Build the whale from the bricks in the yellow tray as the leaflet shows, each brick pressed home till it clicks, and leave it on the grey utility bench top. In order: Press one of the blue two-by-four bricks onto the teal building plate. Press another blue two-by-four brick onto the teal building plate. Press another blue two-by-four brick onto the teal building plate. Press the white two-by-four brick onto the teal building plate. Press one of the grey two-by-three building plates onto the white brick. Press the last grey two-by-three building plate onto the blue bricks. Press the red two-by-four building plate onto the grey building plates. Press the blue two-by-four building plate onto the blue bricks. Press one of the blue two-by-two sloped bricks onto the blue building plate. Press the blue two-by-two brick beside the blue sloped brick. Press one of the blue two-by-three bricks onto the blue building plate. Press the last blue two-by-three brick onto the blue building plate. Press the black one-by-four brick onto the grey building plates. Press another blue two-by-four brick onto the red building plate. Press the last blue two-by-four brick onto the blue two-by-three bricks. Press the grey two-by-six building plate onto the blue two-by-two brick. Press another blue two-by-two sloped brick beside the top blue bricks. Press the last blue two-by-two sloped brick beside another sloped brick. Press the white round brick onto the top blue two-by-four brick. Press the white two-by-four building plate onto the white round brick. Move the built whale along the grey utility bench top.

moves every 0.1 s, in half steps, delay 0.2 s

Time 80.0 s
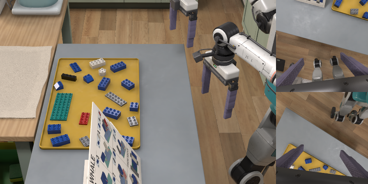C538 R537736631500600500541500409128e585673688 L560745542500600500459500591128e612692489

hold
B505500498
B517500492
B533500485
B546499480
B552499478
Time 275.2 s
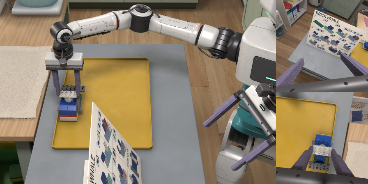C538 R431771585500600500400500502063e497709620 L550717466436576493454470584128e662696465

R500518500
R501522502
R501524502
hold
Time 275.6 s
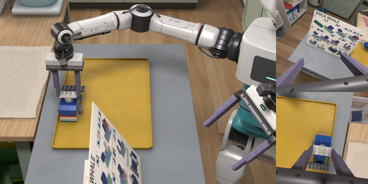C538 R431772585500600501400500502063e497709620 L550717466436576493455470584128e662696465

hold
R498512501
R501504502
R500502500
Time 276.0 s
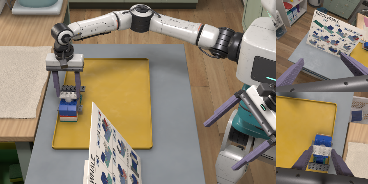C538 R431772585499600500400499502063e497710620 L550717466435576493455470584128e662696465

hold
hold
hold
R501502502499500498510
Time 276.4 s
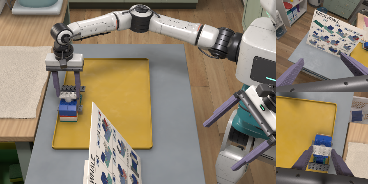C538 R431772585500600500400500502063e497710620 L550717466436576493454470584128e662696465

R501502502499500498507
hold
hold
hold
hold
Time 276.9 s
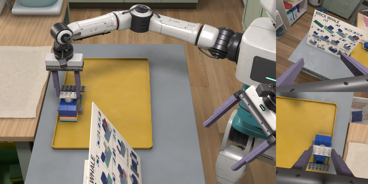C538 R431772585500600500400500502066e497710620 L550717466436576493454470584128e662696465

R499498498
R499490498
R500482500
R501480502
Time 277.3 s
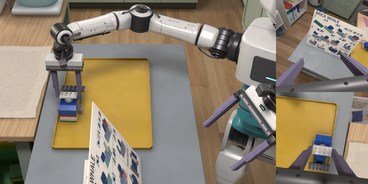C538 R431772585501600500400501502070e497710620 L550717466436576493454470584128e662696465

R500484507500500500510
R499492524
R499500539
R502502535
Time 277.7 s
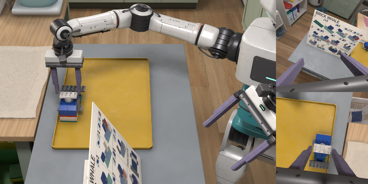C538 R431768586501600500400501502070e497709620 L550717466436576493454470584128e662696465

R501500523
R501500512
hold
hold
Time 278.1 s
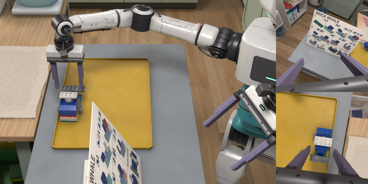C538 R431768593501600500400501502080e498711624 L550717466436576493454470584128e662696465

hold
R500510500
R498524501501500502500
R498546501
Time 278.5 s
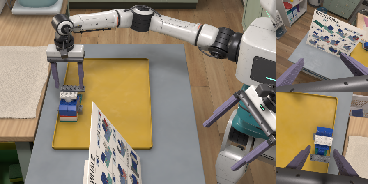C538 R431769593501600500400501502080e499712625 L550717466436576493454470584128e662696465

R500564500
R500572500
R500568500
R500550500
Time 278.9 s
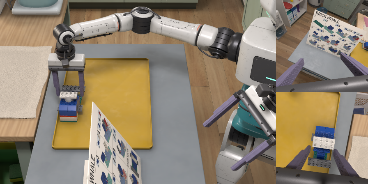C538 R431780594500600501400500502080e499715626 L550717466436576493454470584128e662696465

R500532500
R500516500
R499506498
hold
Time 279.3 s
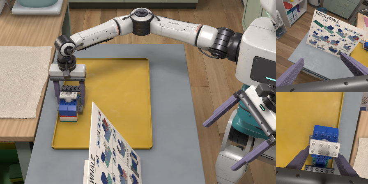C538 R431790594500600501400500502080e499716626 L550717466436576492454470584128e662696465

R500500500
R501500502500500500460
R500500500500500500460
R500500500500500500460
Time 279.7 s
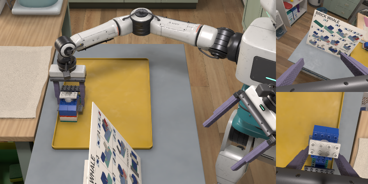C538 R431790594500600500400500502080e499716626 L550717466436576493454470584128e662696465

R500500500
R500500500500500500460
R500500500500500500490
R500500500500500500490
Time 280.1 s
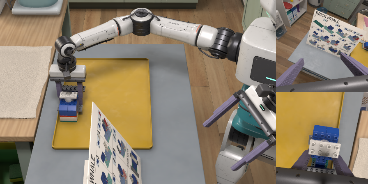C538 R431791594500600500400500502063e499716626 L550718466436576493454470584128e662696465

R500500500500500500490
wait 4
R500488500
R502478499
R508474494
R524480489
R550490474
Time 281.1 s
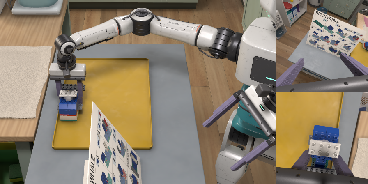C538 R431788594500600500400500502063e499716626 L550718466436576493454470584128e662696465

R577496461
R591498453e521548534
R596498453
R599500453499498496500
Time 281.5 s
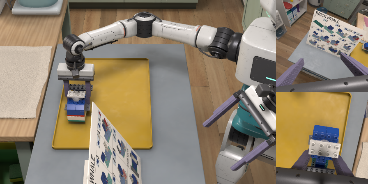C538 R442786588499600501400499502063e502725633 L550718466436576493454470584128e662696465

R600500448
R600500448
R599500451
R599500451499498498500
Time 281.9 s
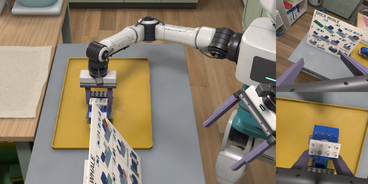C538 R463785577499600501400499501063e506732638 L550717466436576493454470584128e662696465

R601500449
R601500449
R598500449
R600500448
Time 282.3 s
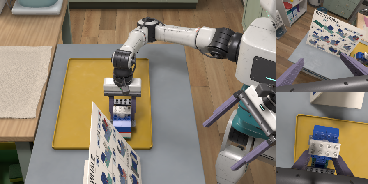C538 R485785566499600501400499500063e505731637 L550718466436576492454470584128e662696465

R601498449498498497500
R599498451
R598502452e479416425
R586508457e484430422
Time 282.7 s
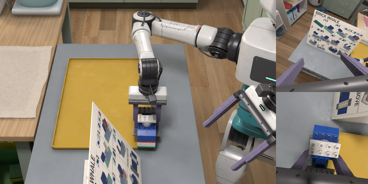C538 R507785555499600500400499500063e500719629 L550718466436576492454470584128e662696465

R570514465e491450429
R543516481
R517516493
R506510498
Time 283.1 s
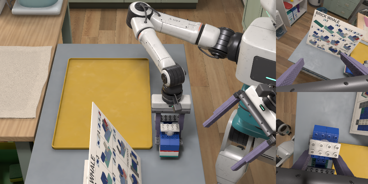C538 R525787545499600500400499499063e496702612 L550718466436576492454470584128e662696465

hold
hold
hold
R499506498
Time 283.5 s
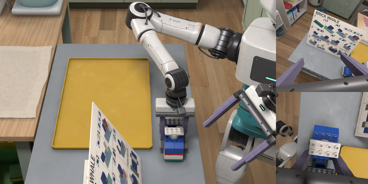C538 R527789544500600500400500500063e496702610 L550717466436576493454470584128e662696465

R499510498
R500510500
R500506500
R500504500
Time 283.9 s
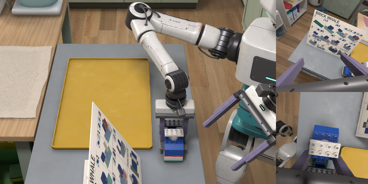C538 R527791544500600500400500500063e496702609 L550718466436576493454470584128e662696465

hold
hold
R500502500500500500516
hold
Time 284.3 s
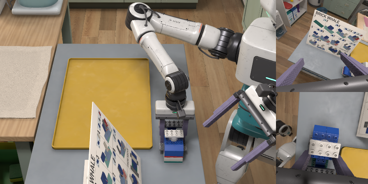C538 R527791544500600500400500500063e496702609 L550718466436576493454470584128e662696465

hold
hold
hold
hold
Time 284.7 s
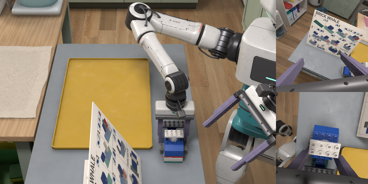C538 R527792544500600501400500500079e496702608 L550718466436576493454470584128e662696465

R500496500
R500484500
R499468498
R498442497
R497420495
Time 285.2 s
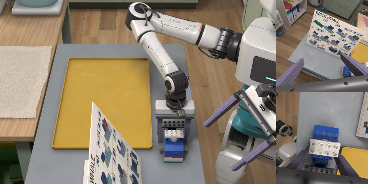C538 R527790544500600500400500500079e496702609 L550718466436576493454470584128e662696465

R494410492
R492408491e508478504
R494410494
R499414498
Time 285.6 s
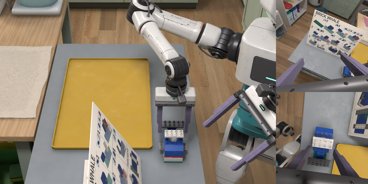C538 R526774543500600500400500500079e498697612 L550717466436576493454470584128e662696465

R500434500
R500460500
R500482500
hold
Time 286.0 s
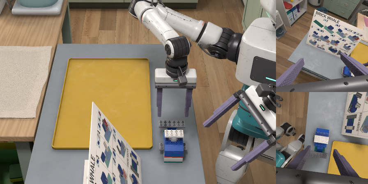C538 R526756542500600500400500499079e500692613 L550717466436576493454470584128e662696465

hold
hold
hold
hold
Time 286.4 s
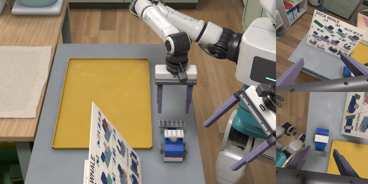C538 R526753543500600500400500499079e500691613 L550717466436576493454470584128e662696465

hold
hold
hold
hold
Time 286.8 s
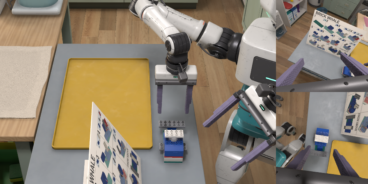C538 R526753542500600500400500499079e500691613 L550717466436576493454470584128e662696465

hold
hold
hold
hold
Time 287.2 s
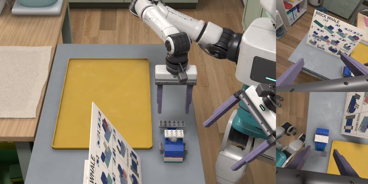C538 R526753542500600500400500499079e500691613 L550717466436576493454470584128e662696465

done
